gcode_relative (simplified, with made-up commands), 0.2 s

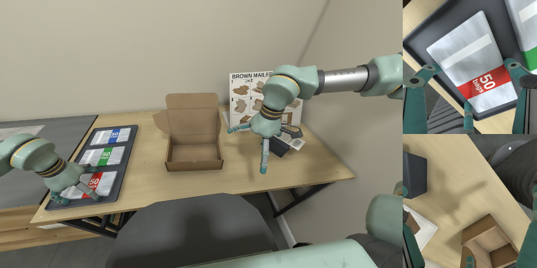R 394 -253 138, 0 0 -100, -29 96 0, 142, tips 0 -109 127, 96 55 128, -95 55 129. L 366 396 20, 0 0 -100, 100 -3 0, 120, tips 0 76 146, 53 -35 148, -53 -35 148. Base. Camera 105 -10 530, 69 -9 -72, -13 -99 0

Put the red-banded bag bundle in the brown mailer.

T2 G91 G1 X0.7 Y-1.1 Z18.3 A0.0 B0.0 C0.0 S105.1
